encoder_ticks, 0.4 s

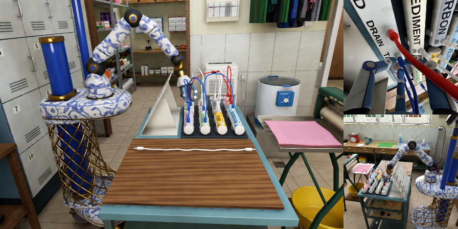R joints -4 37 10 105 -47 33 95, 582 37 906, 28 -24 -93, 65 -66 37, 23, tips 0 -19 146, 17 10 146, -17 10 146. Torso joints 563. Base. Camera 598 -1277 1345, -9 92 -37, 100 8 -4
1998,2474,2164,3237,1519,2427,3132,23,0,-19,146,17,10,146,-17,10,146,563,0,0,2048

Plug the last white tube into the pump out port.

2009,2359,2207,3185,1650,2607,3082,26,0,-21,146,18,10,147,-18,10,147,563,0,0,2048
